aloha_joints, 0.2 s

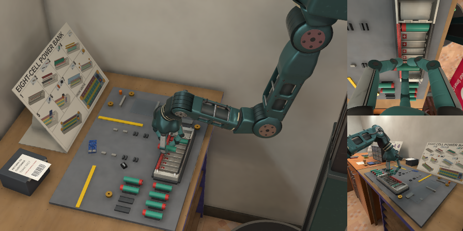R joints -17 6 106 -26 -82 -139, 453 65 74, 0 1 -100, -89 45 0, 18, tips 0 -15 150, 12 7 150, -19 11 152. Torso joints 823. Base. Camera 78 1125 1267, 23 -69 -68, -95 -31 0
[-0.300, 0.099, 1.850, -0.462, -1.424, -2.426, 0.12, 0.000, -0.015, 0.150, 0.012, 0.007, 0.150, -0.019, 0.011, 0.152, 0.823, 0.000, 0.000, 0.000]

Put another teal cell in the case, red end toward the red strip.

[-0.182, 0.034, 1.929, -0.405, -1.392, -2.535, 0.02, 0.000, -0.012, 0.148, 0.007, 0.004, 0.147, -0.007, 0.004, 0.146, 0.823, 0.000, 0.000, 0.000]
